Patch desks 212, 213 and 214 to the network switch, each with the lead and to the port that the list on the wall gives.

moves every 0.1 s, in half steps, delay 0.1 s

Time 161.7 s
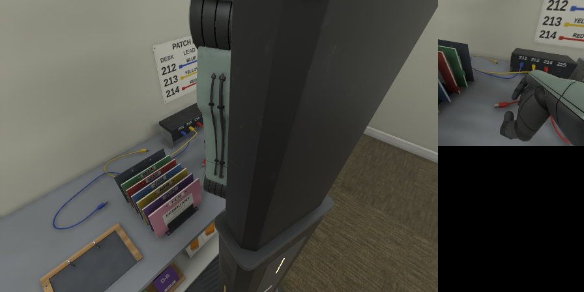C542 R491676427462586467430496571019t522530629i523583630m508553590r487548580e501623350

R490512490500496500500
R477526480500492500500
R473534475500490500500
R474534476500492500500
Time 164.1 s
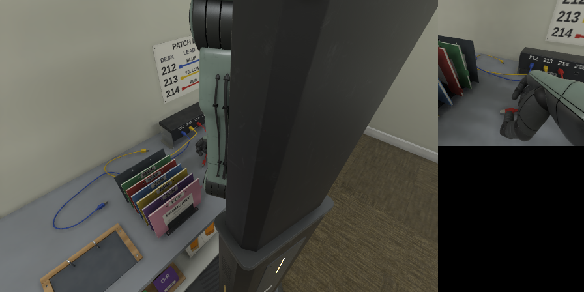C542 R480680426465586464425497566019t522530629i523583630m508553590r487548580e501623349

R470514517
R481518513
R495520504
R500516500
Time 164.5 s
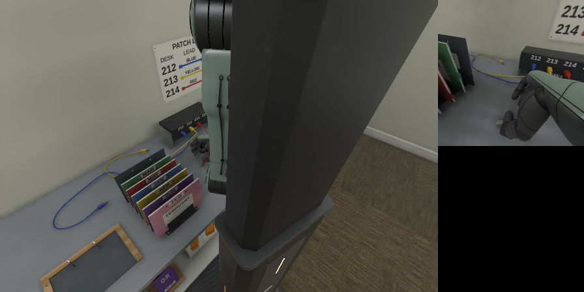C542 R474683430465586463425497566019t522530629i523583630m508553590r487548580e502623351

R500510500
hold
hold
R504506497
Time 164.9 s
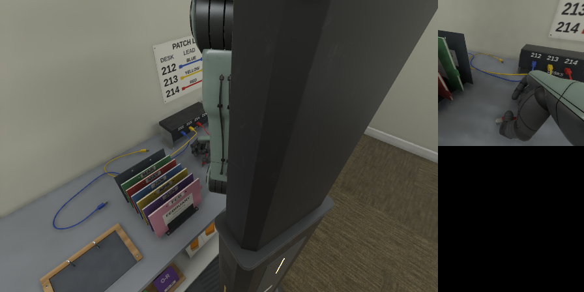C542 R475685430465586464425497566019t523530628i523583630m508553590r487548580e503623352

R506504497
R509504496t497499501
R511504497t497498501
R512504495t497497501
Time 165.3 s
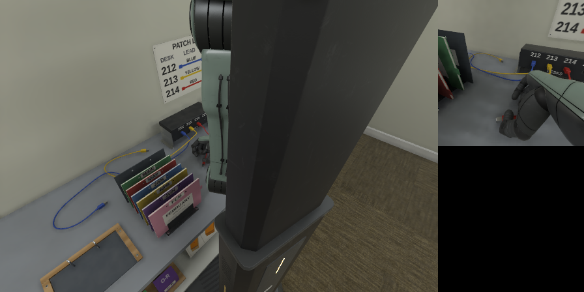C542 R476685430465586464425497566017t524532628i523583630m508553590r487548580e502623352

R512504495t497496501
R512504495t497496502
R511502497t497496502
R512492495
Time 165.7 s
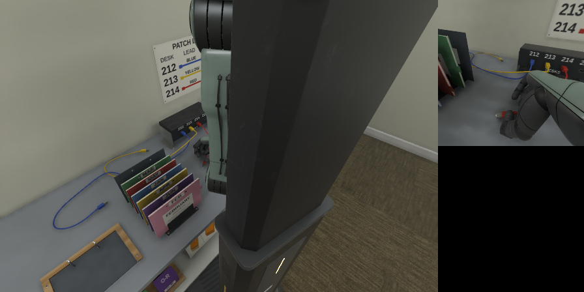C542 R478685429465586464425497566018t523531628i523583630m508553590r487548580e502623352

R513482493
R525482489t501501500
R535490483t502502499
R537496484
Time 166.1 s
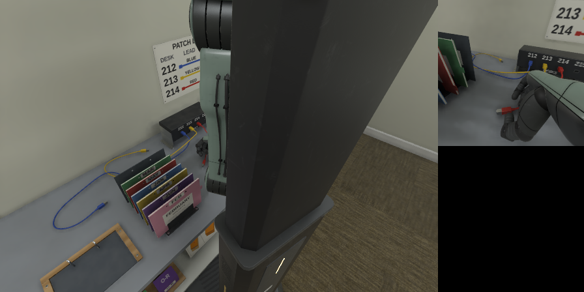C542 R482682428465586464425497566021t520528629i523583630m508553590r487548580e502623351

R531498485
R518498492
hold
hold
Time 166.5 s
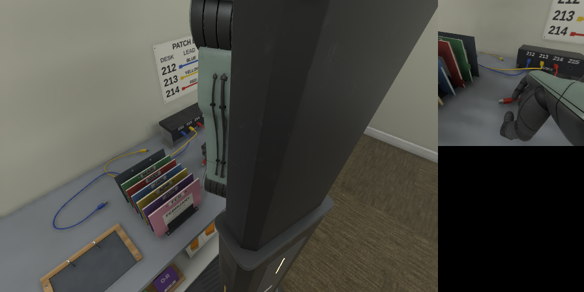C542 R489682424464586464425496566020t522529629i523583630m508553590r487548580e501623350

hold
hold
R483502506
R463502513
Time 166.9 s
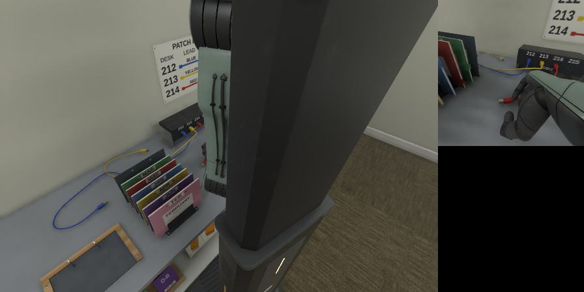C542 R489682424465586464425497566020t522529629i523583630m508553590r487548580e501623350

R449502517
R448504519
R457510515
R469514510
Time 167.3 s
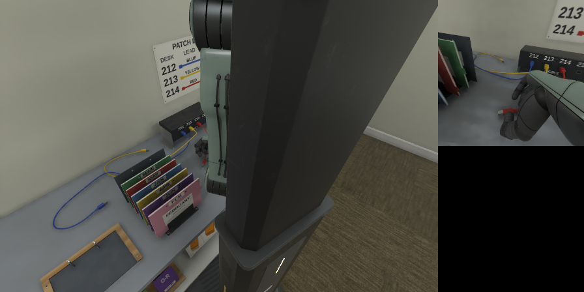C542 R479682428465586463425498566020t522529629i523583630m508553590r487548580e502623351

R483518506
R496520503
hold
R499512497
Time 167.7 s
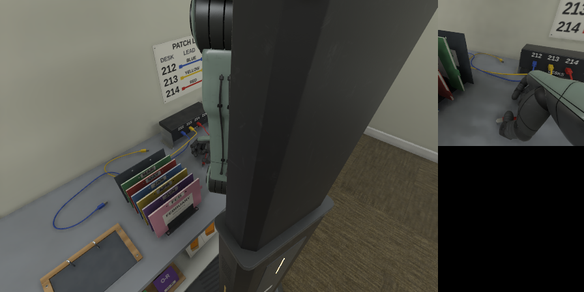C542 R475685430465586464425497566019t524529627i523583630m508553590r487548580e503623352

Rt497500502
Rt496500502
hold
Rt495499503
Rt494499503
hold
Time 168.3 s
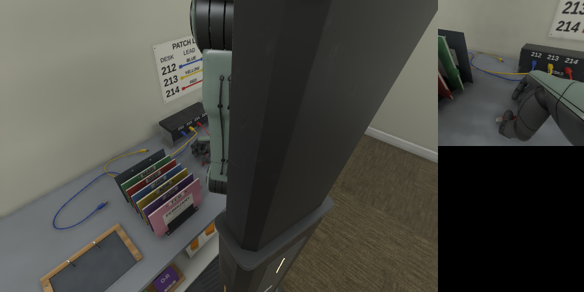C542 R475685430465586464425498566019t525530628i523583630m508553590r487548580e503623352

Rt494499503
R502512497t493499503
R505512496
R506512497t492497503
R509512496
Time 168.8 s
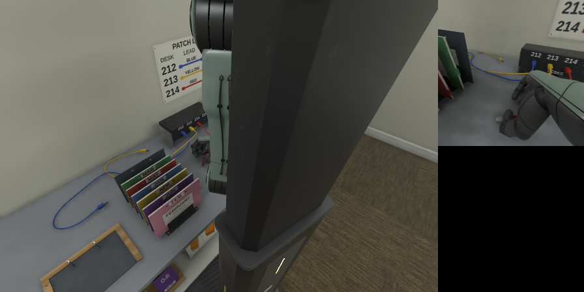C542 R475685430465586464425498566017t524532628i523583630m508553590r487548580e502623352

R511512497t491495502
R513512498t490493502
R511512497t490492503
R509512496t491491503
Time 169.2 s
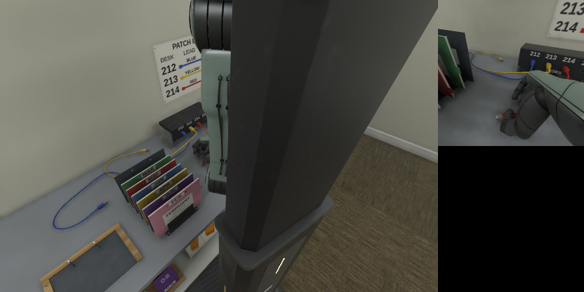C542 R477685429465586464425498566015t523534628i523583630m508553590r487548580e502623352

hold
Rt493491504
Rt494493503
R497506498t503501500
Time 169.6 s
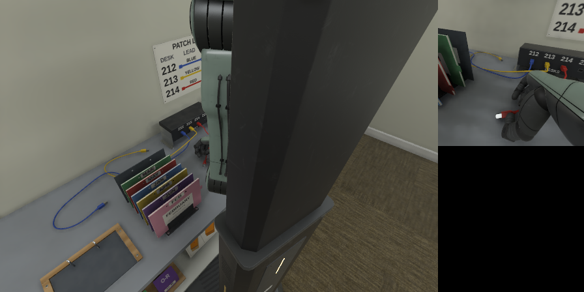C542 R479686429465587464425497566023t516526630i523583630m508553590r487548580e502623352

R498498499t506505498
Rt506505498
Rt504503499
hold
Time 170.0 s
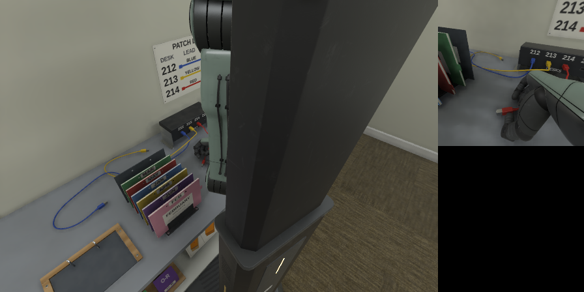C542 R478686429465586464425497566021t520528629i523583630m508553590r487548580e502623352

R500498500t501500500i500498500
R501480503501504498500t500503500i500495500
R503460506501508498500t500504500i501495500
R509440517504512497500t500504500
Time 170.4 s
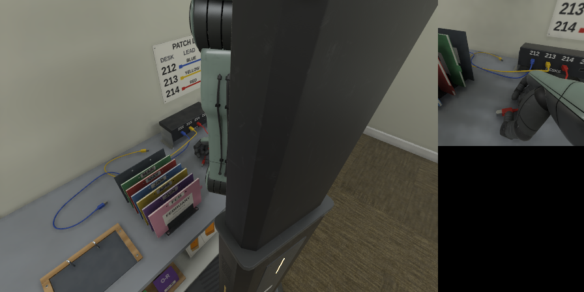C542 R478685429465587465426497567018t522530629i523581630m508553590r487548580e502623351

R516432529504516497500t500500499i500499500
R527448550502518497500t500502499i500496499m500500498r500500498
R541472569502516497500t500499500i499500500m500499500r500500499
R549486580502516497500i500499500r500500501
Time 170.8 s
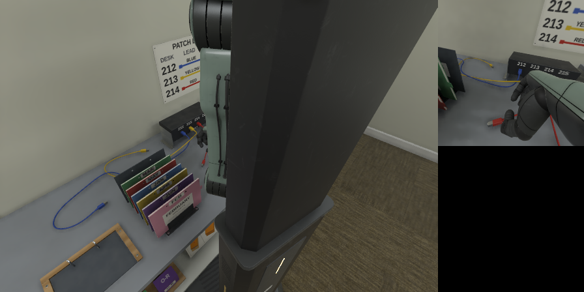C542 R482672436463588471434497575013t522533628i523578630m508553589r487549580e502623351

R550494583502516497500t500501501i500502501m500500501r500500501
R550496583505514496500t500502500
R549496580505514496500i500501500
R547504577505514496500
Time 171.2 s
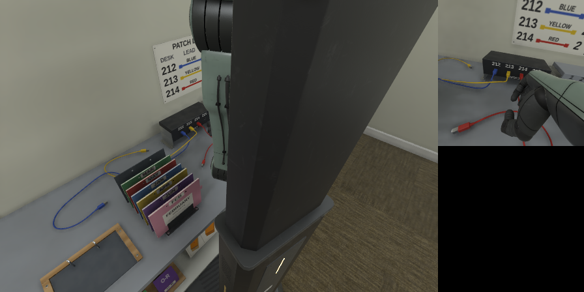C542 R493670454462590477443497582012t522534629i524578631m508552590r487548580e507623364

R538520572505514496500
R518548549502510497500
R501568523
R492568507
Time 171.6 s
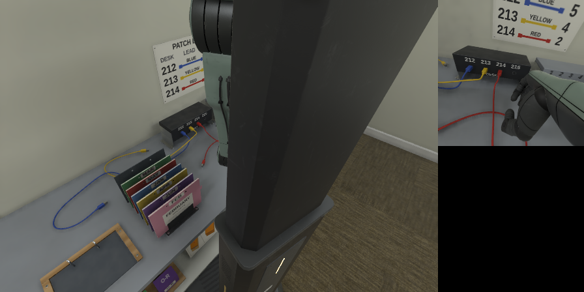C542 R501675469462591482451497587012t522535629i523578630m508552590r487549580e511621376

R488558500
R490544497
R496530495
R497514496
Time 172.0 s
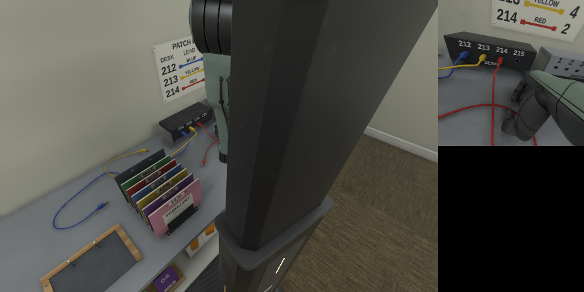C542 R500688470462591482451497587012t522535629i523578630m508552590r487549580e512620378

hold
Rt499499502
hold
hold
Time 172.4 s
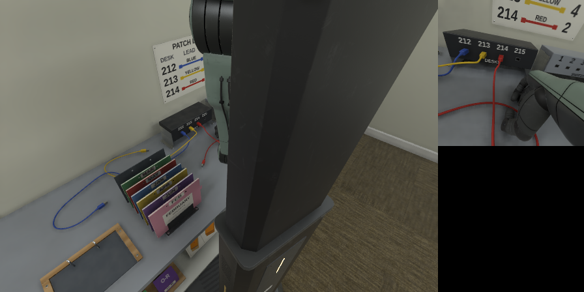C542 R500689470463591482451497587011t523536627i523578630m508552590r487549580e511620378

Rt499502501i500497500
Rt499504501i500495500
hold
Ri501495500
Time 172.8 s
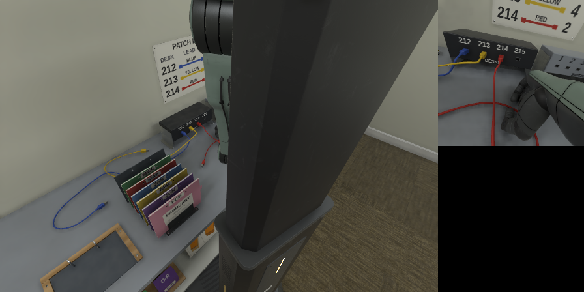C542 R500689470463591482451497587007t523538628i524575631m508552590r487549580e511620378

R498506499i501495500
Ri501495500
Rt498501501i500495500
Rt498502501i500495500
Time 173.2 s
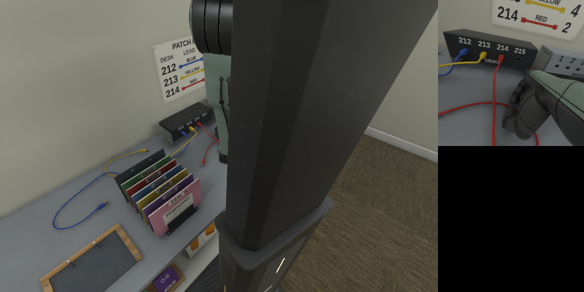C542 R500689470463591482451497587002t524540628i525569631m508552590r487549580e511620377

Rt499503501i501495500
Rt499504501i501495500
Rt499504501
Rt499504501
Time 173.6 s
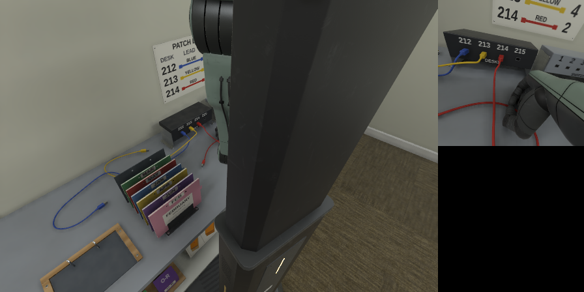C542 R500689470463591482451497587000t524543628i525563631m508552590r487549580e511620377

Rt498503501
Rt498504501i500497499
hold
Rt498501500i500496498
Rt499502499m500500499r500500499
Rt499505497i501494496m500500496r500500496
Rt500508496i502492495
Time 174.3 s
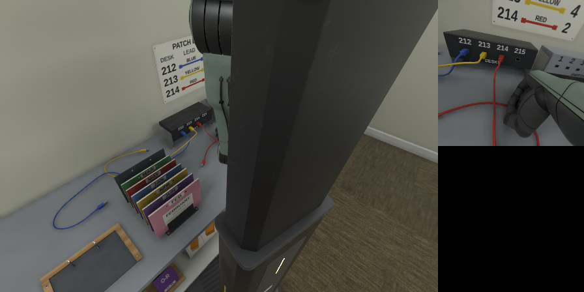C542 R500689470463591483451497587000t524545628i525562631m508552589r487549579e511620377

Rm500500496r500500496
Rm500500496r500500497
Rm500500496r500500497
Rm500500496r500501497
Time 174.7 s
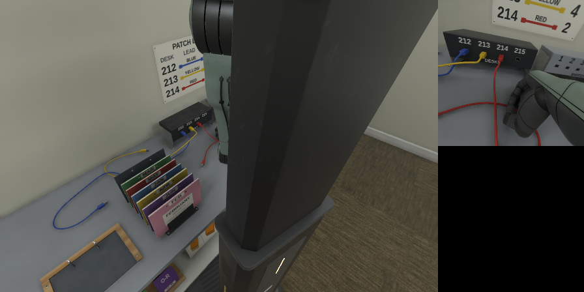C542 R500689470463591483451497587000t524546628i526562631m508552583r487549574e511620377

Rm500500496r500501497
Rm500500496r500501497
R502506505500504500500m500500497r500501497
R512506516500512500500m500501497r500501497
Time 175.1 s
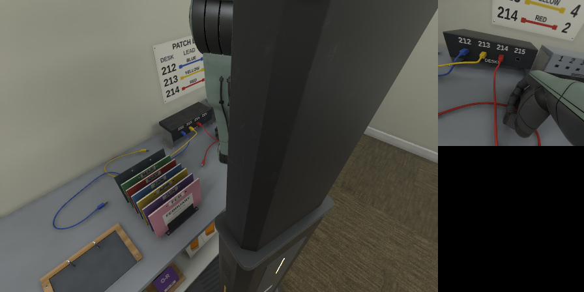C542 R500689470463591483452497587000t524546628i526562631m508553578r487550570e511620377

R522506526500516500500r500501498
R526506531500518500500m500501499r500501499
R530506533500520500500
R530506533500520500500
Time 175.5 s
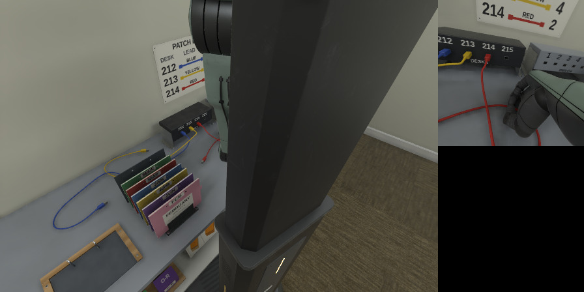C542 R504689476461591487463497593000t524546628i526562631m508554576r487551568e512620379

R526506531500520500500
R524506527501518498500
R517506519501512498500
hold
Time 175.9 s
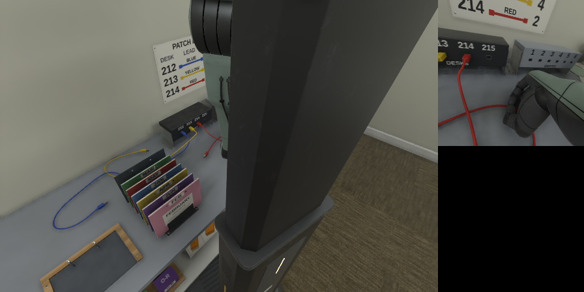C542 R510689483460591493476497597000t524546628i526562631m508554576r487551568e514619381

R502506501500502500500
hold
hold
R498506499
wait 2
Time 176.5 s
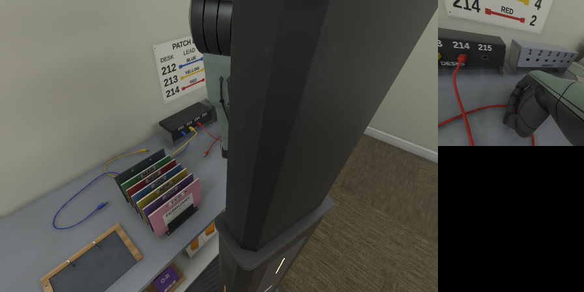C542 R511689484460591494477497597000t524546628i526562631m508554576r487551568e514619381

R501506519500510500500
R503506540500520500500
R502506554500526500500
R502506561500530500500
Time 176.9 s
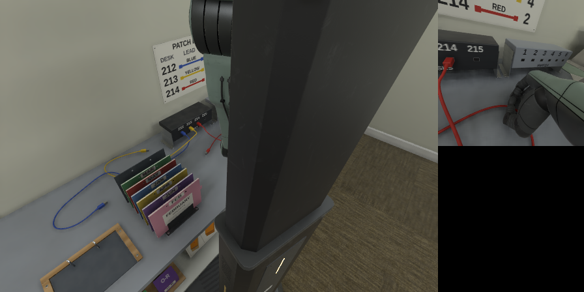C542 R511689489459591498487497599000t524546628i526562631m508554576r487551568e514619383

R506506563500532500500
R509506562501534498500
R513506558501536498500
R520506555501536498500
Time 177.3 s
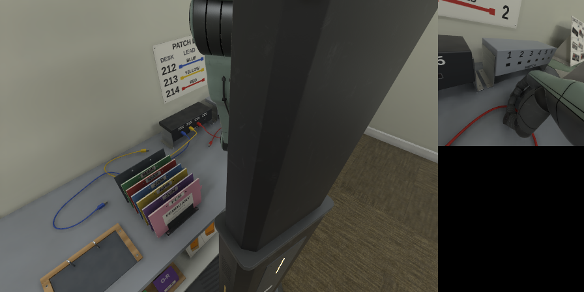C542 R513689504460591508512497599000t524546628i526562631m508554576r487551568e514617389

R526506551501536498500
R532506545501538498500
R534506542501538498500
R536508538501536498500
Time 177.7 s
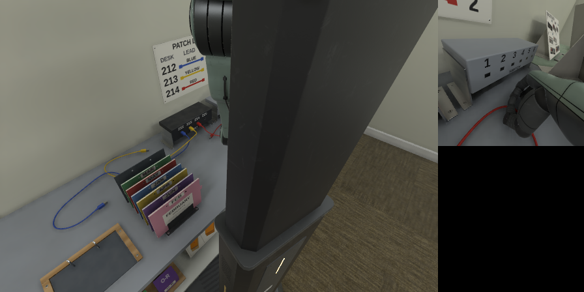C542 R520689515464591518539497592000t524546628i526562631m508554576r487551568e513614395

R539508538501536498500
R535506536500536500500
R526494524500530500500
R516482512499522497500
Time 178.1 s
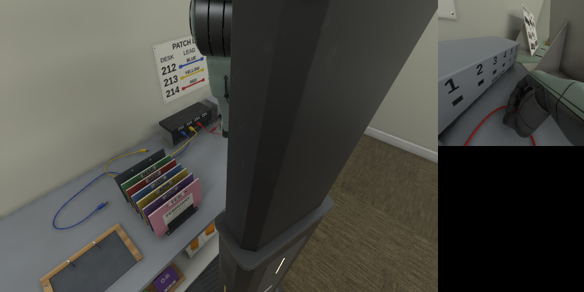C542 R528689523469591527562497579000t524546628i526562631m508554576r487551568e513611401

R509472505501516498500t499506497i500493496
R503472499501512498500i500494496
R500484496
R500496500500502500500t499504498i501495497
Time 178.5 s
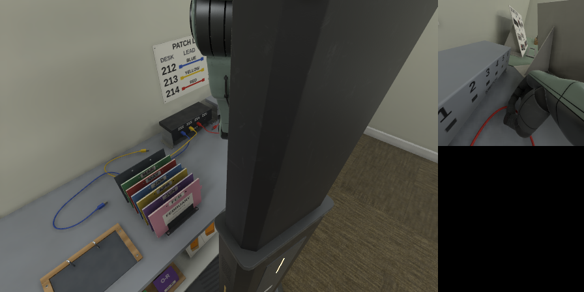C542 R530683524473591531570496571000t523546628i525562631m508554576r487551568e512612400

Rt499503499i501496498m500500501
Ri501496497m500500502r500500501
hold
Rr500499502
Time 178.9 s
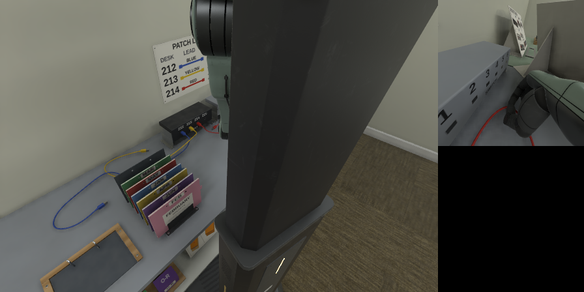C542 R530683524473591531570497571000t523546629i525562631m508554577r487551568e512612400

Rm500500501
hold
R501498498500502500500
R502490488502510501500
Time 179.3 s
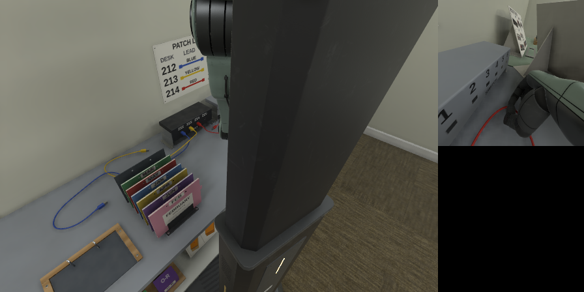C542 R530683524473591531571497571000t523546629i525563631m508554578r487550570e512612400

R506482478502516501500
R507474472503522502500i501495497
R507470467503528502500t500504498m500500499r500501499
R508470465503530502500t500505497i501494496
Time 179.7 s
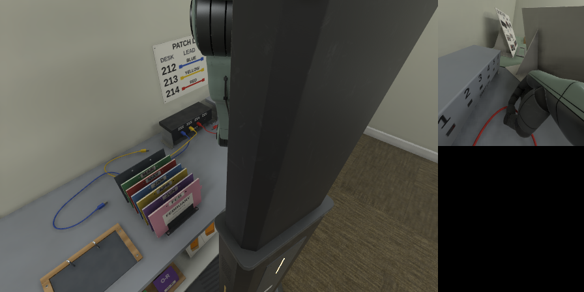C542 R531679519477590536580496560000t523546629i525563631m508554578r487550570e510615394

R508468465503530502500t500506497i501493496m500500498r500501498
R508468465506530501500t500507497
R507466467506528501500i502492495
R504464468508528502500
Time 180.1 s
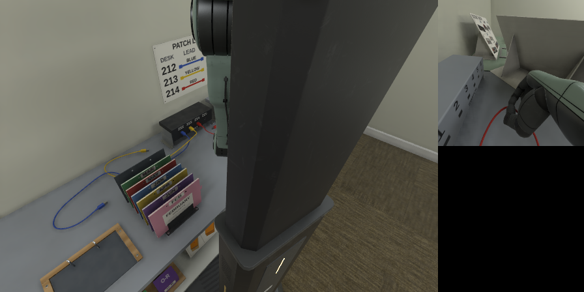C542 R534671511485588545592495539000t523546629i525562631m508554576r487552568e507618386

R502460471510528503500t500507496
R500458472511528501500
R497456477513526501500
R495454481515526502500
